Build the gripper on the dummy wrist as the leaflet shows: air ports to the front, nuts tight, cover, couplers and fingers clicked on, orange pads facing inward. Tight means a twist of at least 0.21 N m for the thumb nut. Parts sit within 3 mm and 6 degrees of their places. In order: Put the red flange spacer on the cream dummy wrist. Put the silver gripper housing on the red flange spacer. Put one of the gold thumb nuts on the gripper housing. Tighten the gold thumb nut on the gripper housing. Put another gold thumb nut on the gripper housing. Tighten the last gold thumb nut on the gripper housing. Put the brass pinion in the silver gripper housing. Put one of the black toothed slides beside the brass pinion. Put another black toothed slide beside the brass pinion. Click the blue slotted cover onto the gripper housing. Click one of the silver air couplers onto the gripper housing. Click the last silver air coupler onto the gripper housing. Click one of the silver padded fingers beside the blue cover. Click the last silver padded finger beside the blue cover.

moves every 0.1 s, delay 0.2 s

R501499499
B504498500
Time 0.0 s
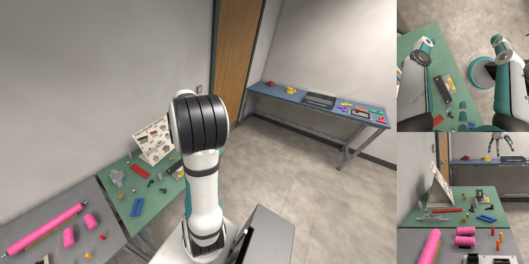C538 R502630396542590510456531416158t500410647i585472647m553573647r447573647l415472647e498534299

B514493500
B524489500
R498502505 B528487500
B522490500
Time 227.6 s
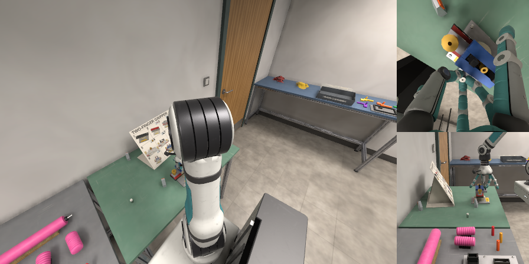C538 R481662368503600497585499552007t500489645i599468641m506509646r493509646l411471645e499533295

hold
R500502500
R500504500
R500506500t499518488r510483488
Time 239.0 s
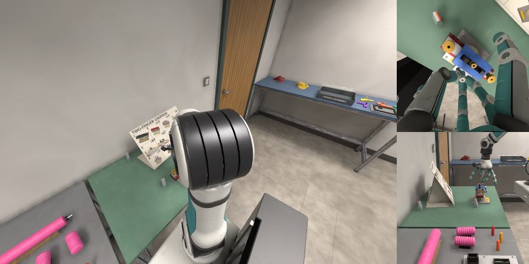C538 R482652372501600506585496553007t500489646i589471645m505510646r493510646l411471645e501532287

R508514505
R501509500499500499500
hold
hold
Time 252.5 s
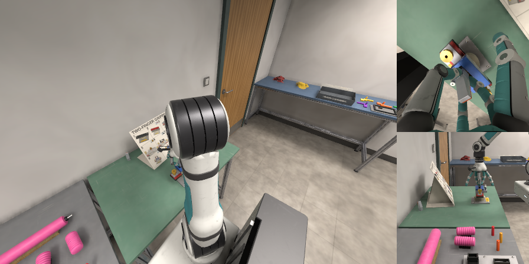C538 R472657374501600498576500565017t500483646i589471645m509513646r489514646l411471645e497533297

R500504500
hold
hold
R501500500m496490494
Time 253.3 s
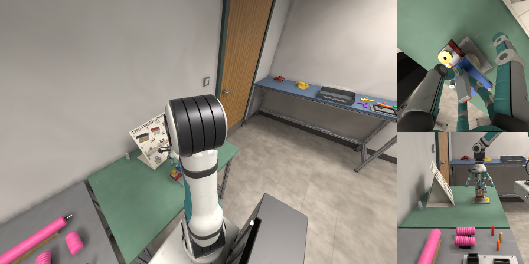C538 R472659374501600498576500565017t500483646i589471645m509513645r489514646l411471645e497534299

R500502499
R500504499
R500507499
R500509499
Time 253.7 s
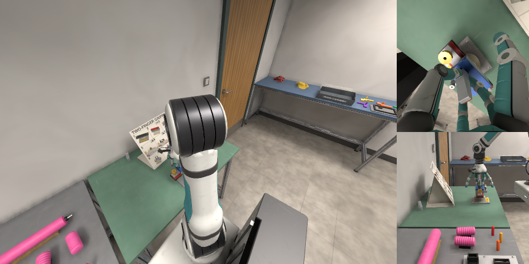C538 R472659374501600499576500565016t500484645i590471644m508513645r490514646l411471645e497534299

R500509499
Rt500525483i499500501m487481485r514480485
R500505499
R500502499
R500499499
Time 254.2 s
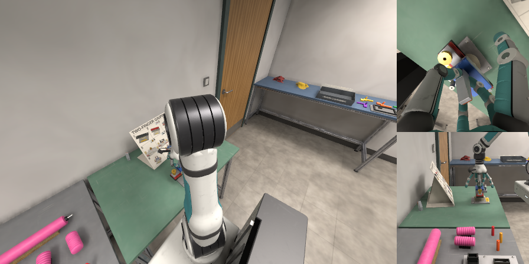C538 R472660374501600499576500565016t500484645i590471645m508513645r491514645l411471645e497534300

R500496500
R500496500m489481486r511480486l501500501
R501497500t500519488i499500500m492485490r508484490l502501501
Rt500521487m491484489r508483489l501500501
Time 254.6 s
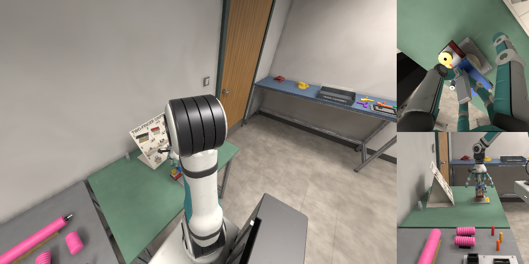C538 R472659373501600498576500565016t500484645i589471645m507513645r492514645l411471645e497534298

Rt500524485m490482487r510481487
R501499500t500526482i501500500m488480485r511479485
hold
Rm489480485
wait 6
Rt500515491m494488493r506487493
Rt500501499m499499499r501499499
Rt500499500m500501500r500501500
hold
Rt500500499m500500499r499500499
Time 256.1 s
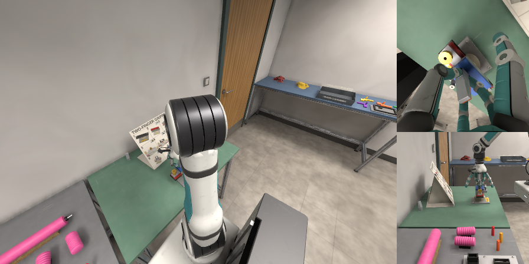C538 R472659374501600498576501565019t500482646i589471645m508514646r492516646l411471646e497534299

Rt500500499m501500499r499500499
Rt500496499m503503499r497503499
Rt500493500i512496493m506506500r494505500l488496493
Ri515495491m506505501r494504501l483495490
Rt500497502i515495491m504503502l483495489
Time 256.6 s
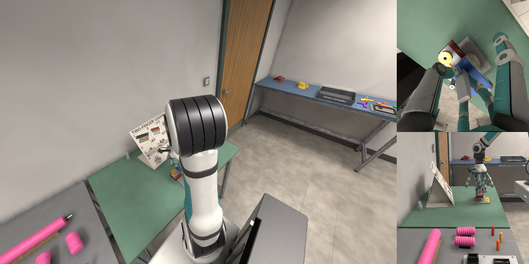C538 R472659374501600498576500565024t500479645i589471645m510516645r491517645l411471646e497534299

Rt500499501i512496491r498501501l488496491
Ri509497492l491497493
Ri504499496
Ri502499498l496499497
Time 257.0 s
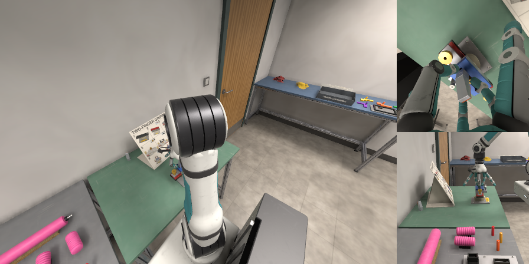C538 R472659374501600498576500565035t500474647i607465634m515520646r485521646l393465634e497534299

hold
R500495500i503499497m501501500
R500484499
R500471499
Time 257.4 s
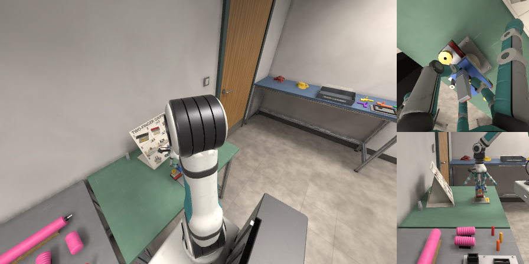C538 R472658374501600498576500565035t500474646i606465635m515520647r485521646l388464630e497534298

R501460500
R492461501503496501500
R473474504509488502500
R457487506514482503500
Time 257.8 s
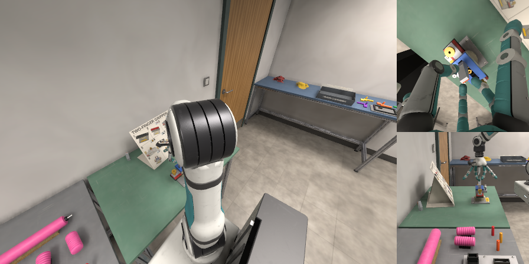C538 R470643374500600501574500567036t500474646i605466636m515521647r485521646l387464629e500532289

R451494508517479504500
R450497508518479505500
R450498507517480505500
R450498506515482505500
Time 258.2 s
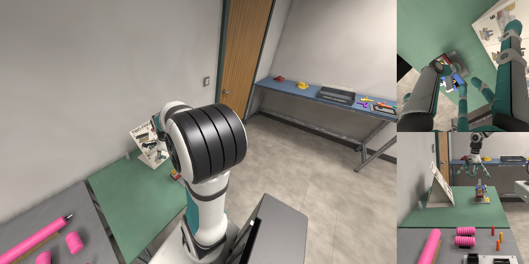C538 R450640378492597523553485584036t500474646i605466636m515521647r485521646l387464629e501532286

R450499506513485504500
R449499504510489504500
R449500502506492505500
R449501501504494505500
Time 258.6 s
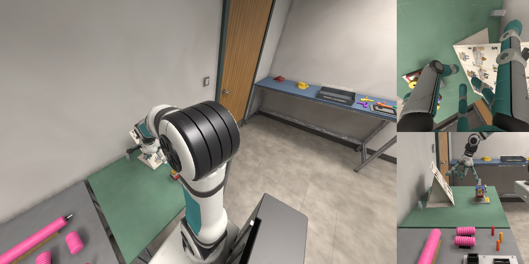C538 R427639380480591538534470589036t500474646i605466636m515521647r485521646l387464629e497532289

R449502500502496505500
R450504500501497504500
R450506501500496502500
R450509503500494501500
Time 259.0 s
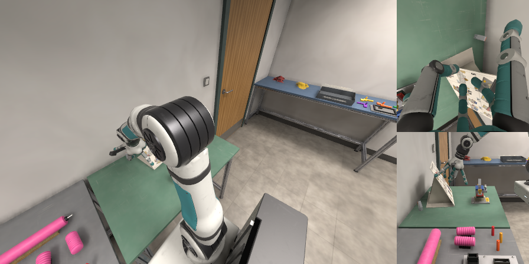C538 R405640381473588540530469590036t500474646i605466636m515521647r485521646l387464629e488534296

R451512506501492500500
R453515509501491499500
R454517511500490497500
R459520516499487495500
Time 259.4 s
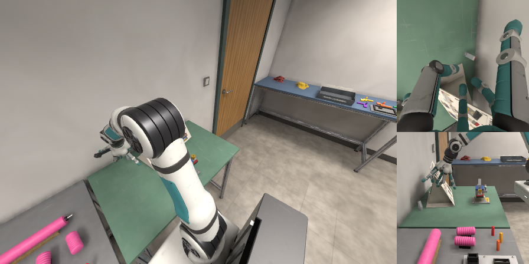C538 R383645383470588537520468593036t500474646i605466636m515521647r485521646l387464629e473540306

R465522524498483491500
R477522533496480487500
R493519537494480486500
R505513534493483488500
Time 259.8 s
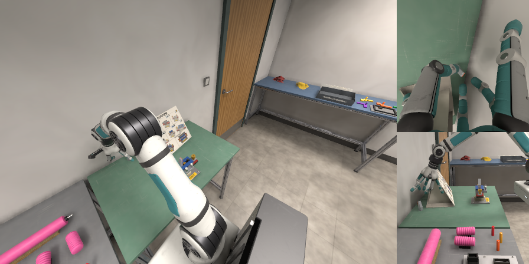C538 R367656394477594525488472595036t500474646i605466636m516521647r485521646l387464629e457554319

R508507524494487492500
R506504514496492495500
hold
hold
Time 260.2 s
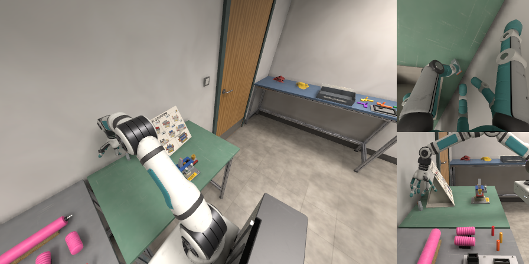C539 R370659403485598514470482594036t500474646i605466636m515521647r485521646l387464629e451566329

hold
R501499500
hold
R502499501
hold
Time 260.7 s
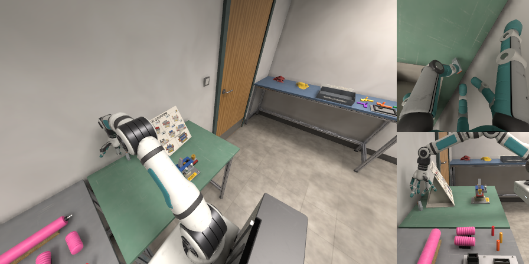C538 R370659403485598514470482594036t500474646i605466636m515521647r485521646l387464629e451566329

hold
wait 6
R501498499
hold
hold
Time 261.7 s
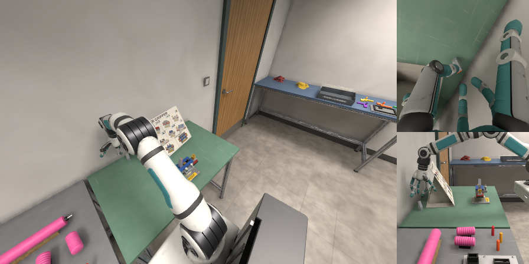C538 R370659403485598514470482594036t500474646i605466636m515521647r485521646l387464629e451566329

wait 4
R503506503497500497500
R504513507495500494500
R504518510493500492500
R504518509493500492500
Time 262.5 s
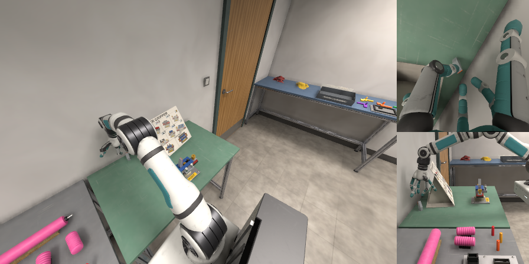C538 R370661404488599511470486594036t500474646i605466636m515521647r485521646l387464629e449571332

R505519507494500494500
R504519505495500496500
R503518503
R502517501499500499500
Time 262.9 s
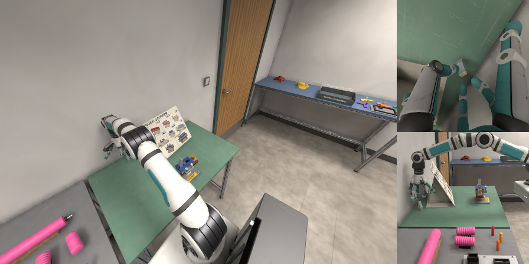C539 R372669407498600502469498595036t500474646i605466636m515521647r485521646l387464629e445584338

R501515500
R501515499
R501516499
R501516499
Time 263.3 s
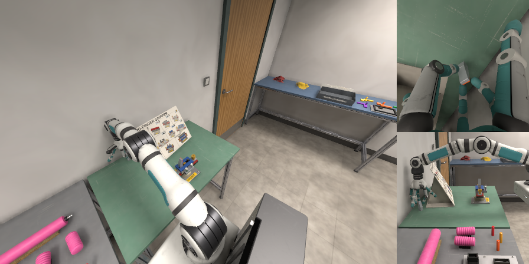C538 R372677408500600500469500595036t500474646i605466636m515521647r485521646l387464629e444589340

R501514500
R501511500
R501506500
hold
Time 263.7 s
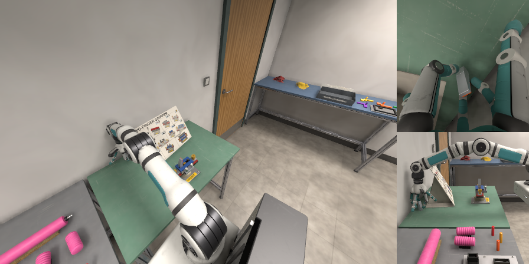C538 R372684408500600500469500595036t500474646i605466636m515521647r485521646l387464629e443592340

hold
hold
Rt500503500i507498493m498497500r501498500
Rt500507500m496494500r503495500
Rt500510500m494492500r505492500
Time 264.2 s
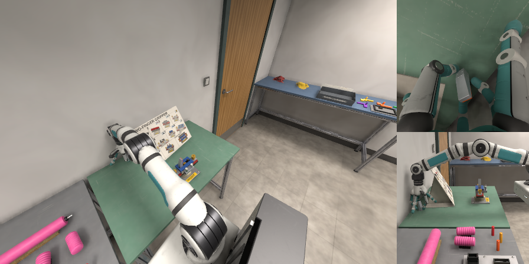C538 R372685408500600500469500595035t500475646i606466636m515521647r485521646l387464629e443592340

Rt500511500m493491500r507491500
Rt500503499m498497499r502498499
Rt500508495i503499498m495493495r504494496l504501503
Rt500514490i499500500m492489491r507490492l506502505
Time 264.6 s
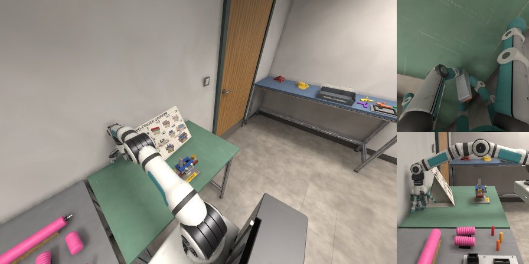C538 R372685408500600500469500595020t500483648i608465634m511515648r489515648l387464629e443592340

Rt500516489i496501503m492488491r508488491l506502505
Rt500517490i494502505m492488492r508488492l506502505
Rt500516491i494502505m493488493r507488493l506502505
Ri494502504l506502504
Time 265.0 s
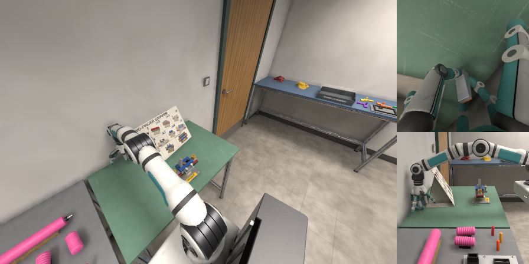C539 R372685408500600500469500595017t500484645i606466635m509514646r491514645l394466635e443592340

Ri495502504m494488493l506502504
Ri495502503m494487493l506502504
R502494499i495502503r506488493l507502504
R502486499i498500501l507502504
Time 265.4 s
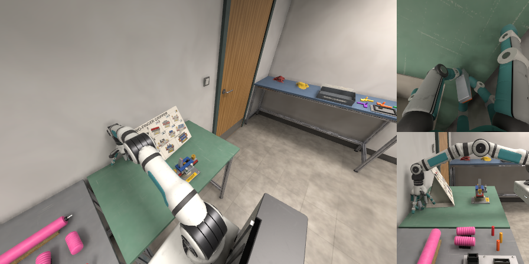C539 R372685408500600500469500595018t500484646i599468640m509514646r491514646l401468640e443592340

R501480497501500500500i497501502l506502503
R500478493502501501500i497501502l506502503
R498480485505501503500i498501501
R497486475508501506500
